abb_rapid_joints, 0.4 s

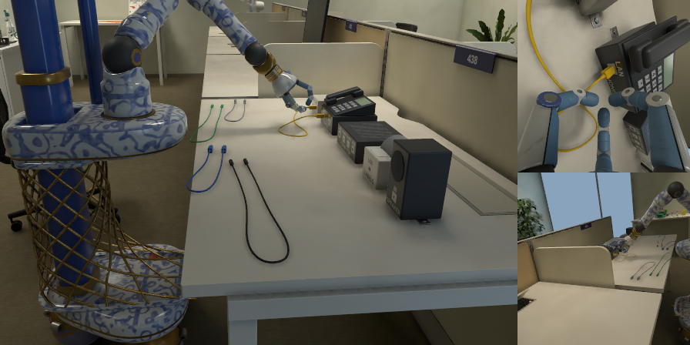R joints -60 50 -48 112 134 10 -44, 631 145 816, 69 -8 -72, 42 -77 48, 17, tips 0 -16 132, 14 8 133, -14 8 133. Torso joints 456. Base. Camera 330 -1369 1195, 8 92 -37, 100 -9 0
MoveAbsJ [-59.8,50.2,-48.3,111.6,133.8,10.2,-43.7], vmax, fine, tool0;
g_MoveTo 16.6;
Set_thumb [0.0,-16.5,132.5];
Set_index [14.0,8.2,132.6];
Set_middle [-14.0,8.2,132.6];
Set_torso [456.1];
Set_base [0.0,0.0,0.0];

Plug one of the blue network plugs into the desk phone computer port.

MoveAbsJ [-60.5,48.5,-61.3,128.6,131.0,40.6,-60.4], vmax, fine, tool0;
Set_thumb [0.0,-16.7,132.6];
Set_index [14.2,8.2,132.7];
Set_middle [-14.7,8.0,132.4];
